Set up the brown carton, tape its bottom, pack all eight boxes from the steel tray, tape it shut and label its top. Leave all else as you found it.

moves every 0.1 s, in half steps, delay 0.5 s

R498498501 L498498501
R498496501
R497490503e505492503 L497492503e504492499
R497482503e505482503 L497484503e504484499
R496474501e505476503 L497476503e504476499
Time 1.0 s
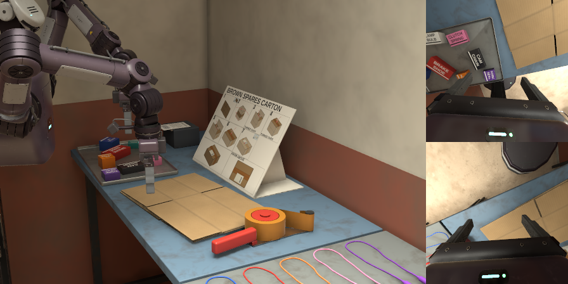C517 R458639600500600500487500599110e392547569 L431628697500600500513500401110e374527747

R498468501e505468503 L496468501e504470499
R499460503e505462503 L498460501e504462499
R496454501e503458503 L499454503e501460497
R496448501e501456504 L497450503e497458499
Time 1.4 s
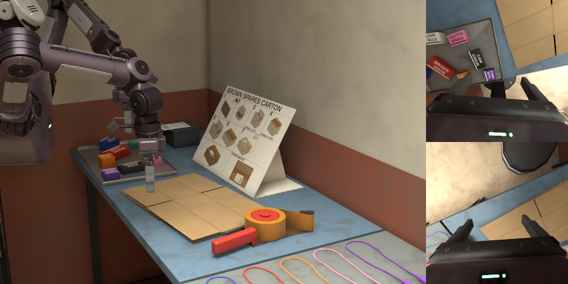C517 R458637600500600500487500599110e392547569 L431627697500600500513500401110e374526747

R497450503e503456503 L496452501e499458498
R499454503e505458503 L498456501e503458497
R498458501e505458503 L499458503e506460498
R498456501e503458503 L499456503e504460499
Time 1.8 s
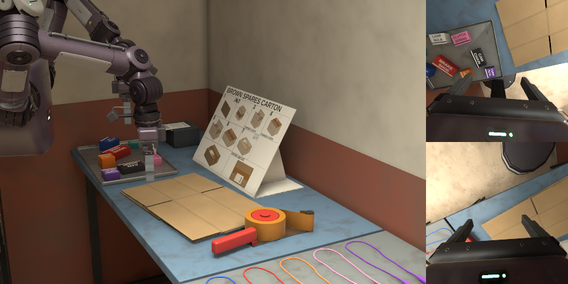C517 R458630600500600500487500599110e392540569 L431619697500600500513500401110e373520747

R498458501e505460503 L498460501e503460497
R497458503e505460503 L496460501e503460497
R497458503e503458503 L497456503e502460499
R498458501e503458503 L497458503e504460499
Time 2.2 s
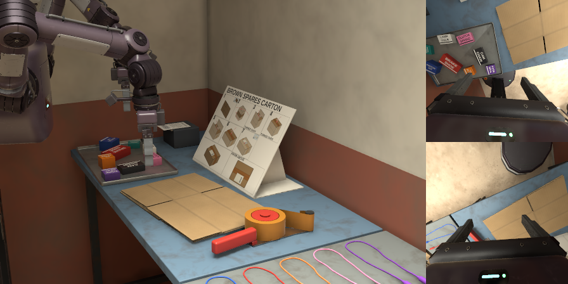C517 R458619600500600500487500599110e391530569 L431609697500600500513500401110e373510747

R498460501e505460503 L498462501e506460498
R498458501e505460503 L498460501e505460496
R497458503e505460503 L498458501e503460497
R497460503e505460503 L497460503e504460499
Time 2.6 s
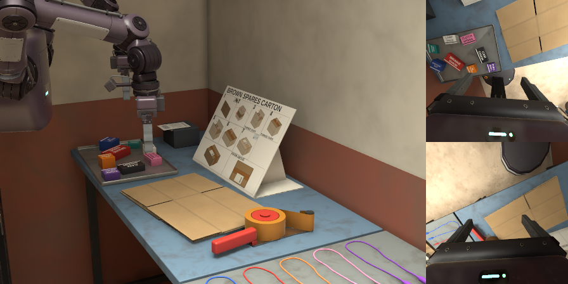C517 R458610600500600500487500599110e391521569 L431599697500600500513500401110e373501747

R496458501e505460503 L497458503e504460499
R496458501e505460503 L497460503e504460499
R497456503e503458503 L496458501e503460497
R499458503e505460503 L496460501e504460499
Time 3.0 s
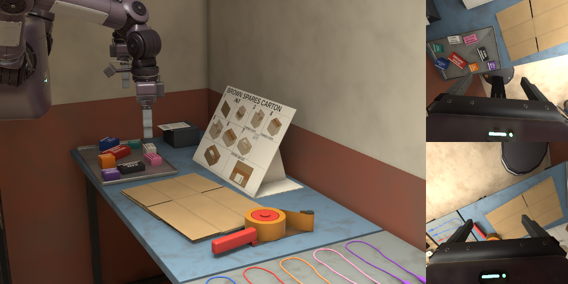C517 R458601600500600500487500599110e391512569 L431590697500600500513500401110e373492747

R498458501e505460503 L498458501e504460499
R496460501e505460503 L499460503e506462498
R496460501e505460503 L497460503e504462499
R497458503e505460503 L497460503e503460497
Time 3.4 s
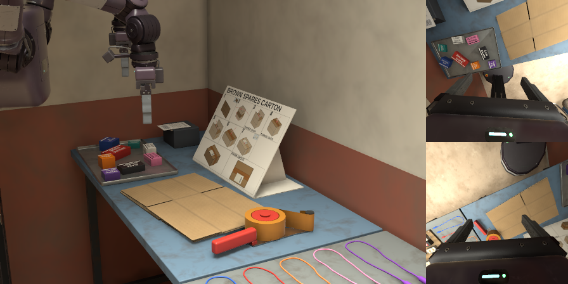C517 R458592600500600500487500599110e391503569 L431581698500600500513500401110e373483747

R497456503e505458503 L496458501e503460497
R496458501e505460503 L496460501e505460496
R496460501e505460503 L497460503e506460498
R498458501e505458503 L497458503e506460498
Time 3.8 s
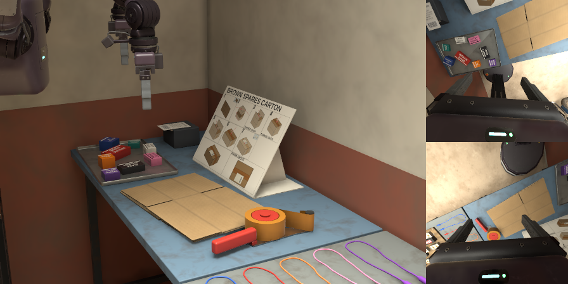C517 R458583600500600500487500599110e391494569 L431572697500600500513500401110e373474747

R499456503e506458504 L498458501e503460497
R497458503e505460503 L498460501e503460497
R496462501e505460503 L497462503e506462498
R496466501e507462502 L497466503e508462498
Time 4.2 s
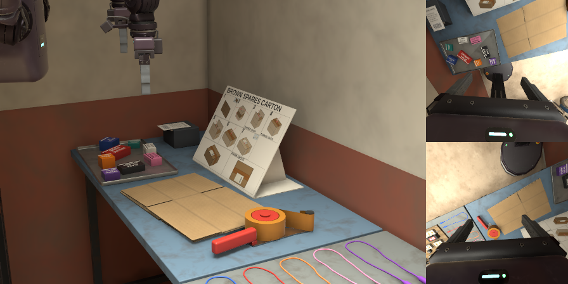C517 R458574600500600500487500599110e391485569 L431564697500600500513500401110e373465747

R497472503e509468501 L497474503e510466497
R497482503e507478502 L497482503e508478498
R497490503e505490503 L496490501e506492498
Le503500497
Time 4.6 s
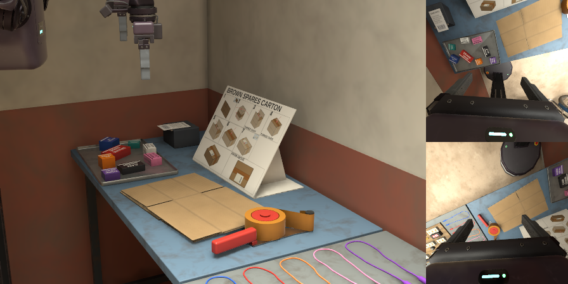C517 R458565600500600500487500599110e391476569 L431555697500600500513500401110e373456747

R496496501
L497498503
hold
hold
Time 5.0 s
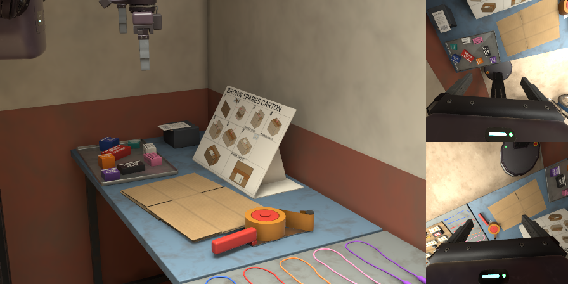C517 R458560600500600500487500599110e392469569 L431550697500600500513500401110e374449747

B500499501
B499494503
B499488506
B498481510
B498475513
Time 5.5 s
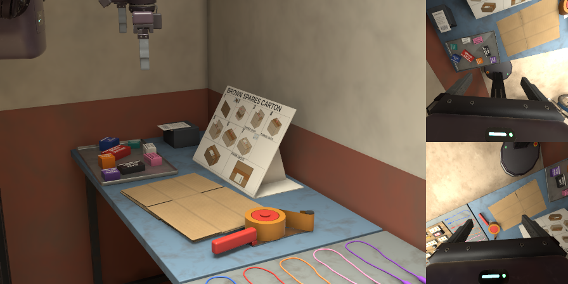C517 R458560600500600500487500599110e392469568 L431550697500600500513500401110e374449747

B498469516
B497464518
B496460521
B497456523
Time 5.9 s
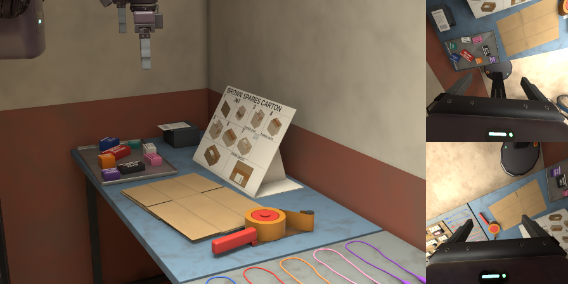C517 R459560599500600500485500599110e393469566 L431550696500600500515500401110e373449744

B497452525
B496448527
B496446529
B496444530
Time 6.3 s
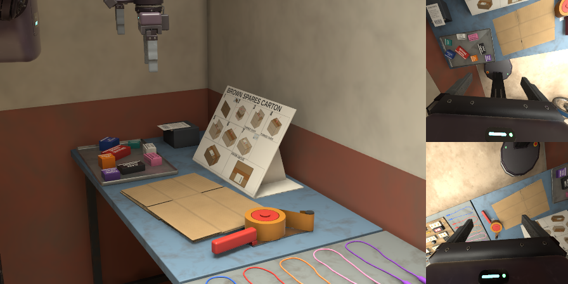C517 R464560590500600500480500598110e398469556 L430550685500600500520500402110e370449733

B496443530
B496442530
B496443529
B496444529
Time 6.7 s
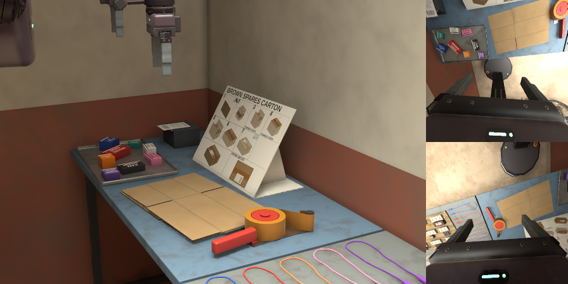C517 R472560578500600500472500596110e409469539 L431550671500600500528500404110e367449714

B496446528
B496449527
B496452526
B497455524
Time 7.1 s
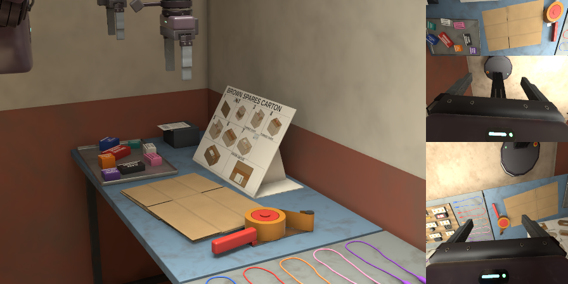C517 R482560565500600500463500593110e423469521 L433550653500600500537500407110e365449690

B497459521
B497464518
B498470516
B498476513
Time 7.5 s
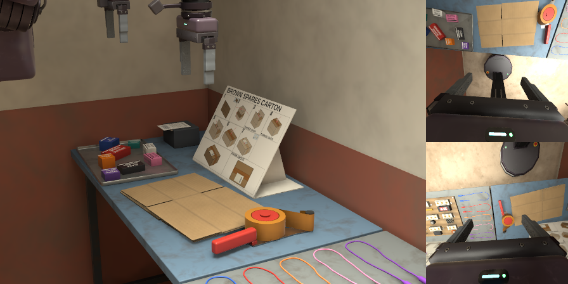C517 R493560554500600500456499590110e438469505 L436550637500600500544500410110e365449669

B498481510
B499487507
B500494503
hold
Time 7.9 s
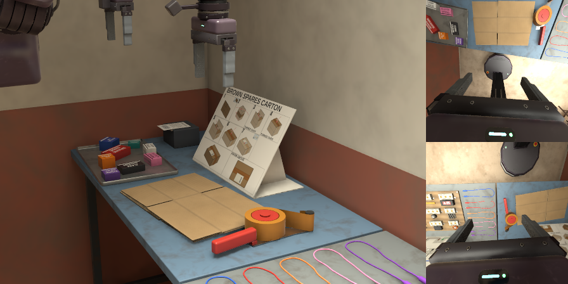C517 R501560546500600500450499587110e450469493 L439550626500600500550500413110e367449652

hold
hold
hold
hold
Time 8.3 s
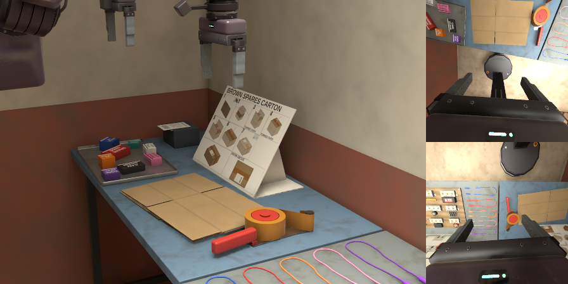C517 R505560543500600500448500585110e457469488 L441550622500600500552500415110e368449644

R489522493509488495460 L502510499500488500480e518510515
R481548493519474488460 L506522504500474500500e531520532
R475568500525464479460 L508532506499460498500e542530545
R471580507529458474460 L511540509501446497500e545534542
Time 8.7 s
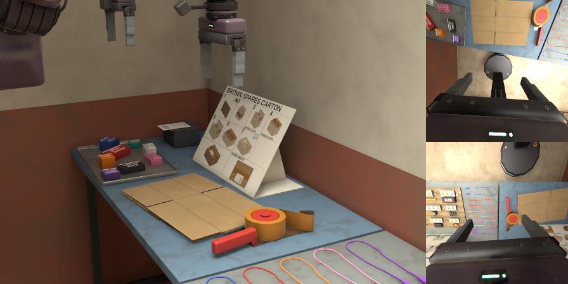C517 R505560544500600500448500585110e457469488 L440550622500600500552500415110e368449644

R467588523528456470460e479602421 L512546511501434497500e546532532
R465594536524458465460e485572452 L514550512499422496500e544532526
R463598543519460462464 L515552514499414496500
R463600549514462460500 L516552516499412496500
